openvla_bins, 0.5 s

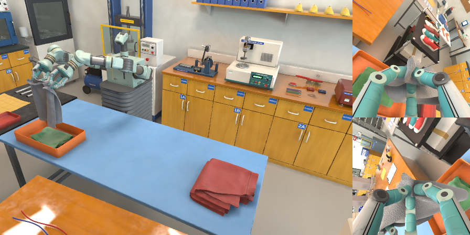R -837 -222 1429, -28 82 -50, 13 55 83, 6, tips 0 -6 145, 10 8 146, -13 6 145. L -712 -185 1380, -53 75 -40, -40 -64 -66, 6, tips 0 6 146, 10 -9 146, -12 -7 142. Base. Camera 940, 5 -87 -50

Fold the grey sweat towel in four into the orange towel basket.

114 145 100 106 121 137 65 128 128 128 128 128 128 128 128 128 115 146 100 106 122 136 62 128 128 128 128 128 128 128 128 128 128 128 128
